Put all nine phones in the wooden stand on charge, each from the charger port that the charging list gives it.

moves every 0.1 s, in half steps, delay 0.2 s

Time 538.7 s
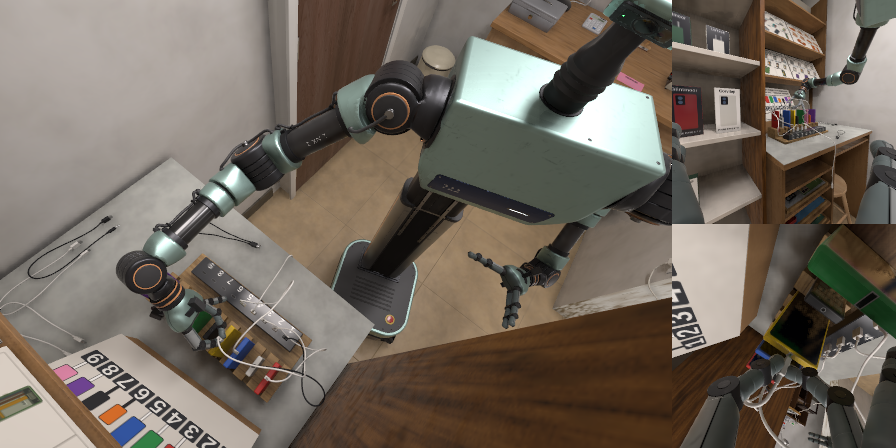C564 R456699267547578458509543590046t500492645i512604628m488506644e476650354 L627701302406480473471505596126t500596632i512397628m488397628e697648362

R503512500
R500514500
R500516500
R502516499
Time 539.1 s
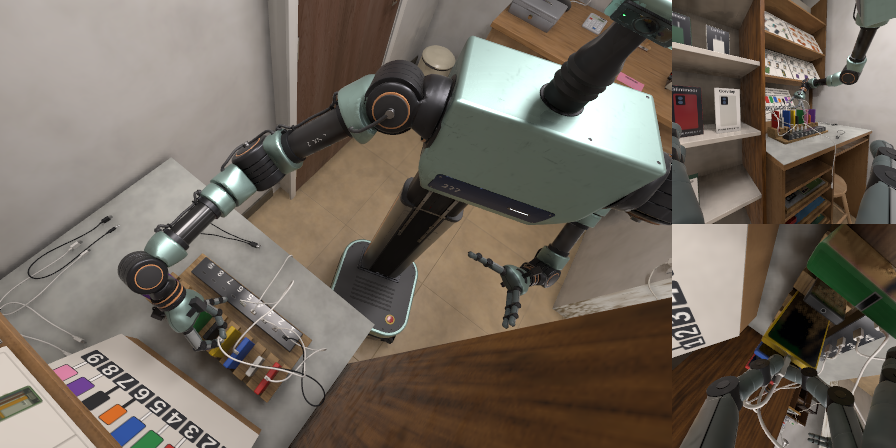C564 R456700267547577458509543590046t500491645i512604628m488506643e476650354 L627701302406480473471505596126t500596632i512397628m488397628e697648362

hold
hold
hold
hold
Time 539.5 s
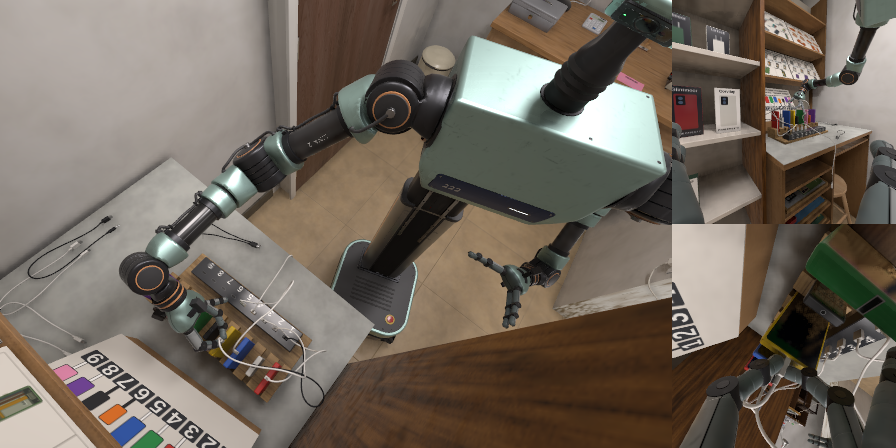C564 R456701267547577458509543590046t500491645i512604628m488506643e477651353 L627701302406480473471505596126t500596632i512397628m488397628e697648362

R498506501
R500502503
R501502502
hold
R501502502
hold
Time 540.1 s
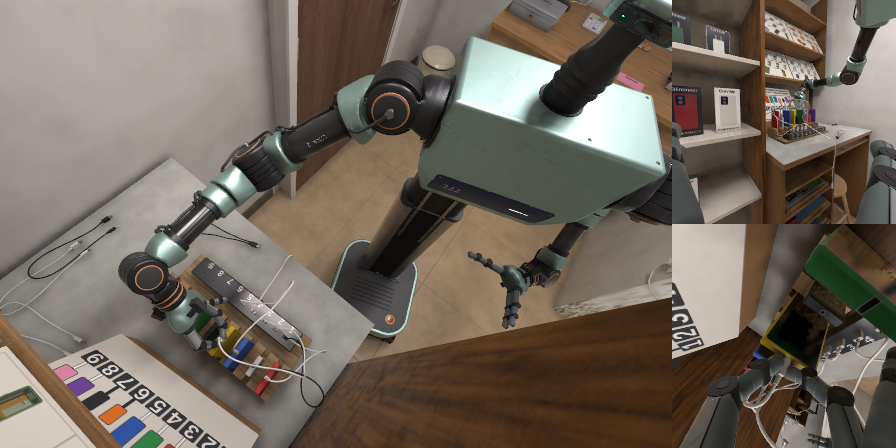C564 R456701267547578458509543590046t500491645i512604628m488506643e476651354 L627701302406480473471505596126t500596632i512397628m488397628e697648362

Rt500493500m500508501
Rt500489500m500509499
Rt500487499
Rt500493500m500510499
Rt500502500m500513501
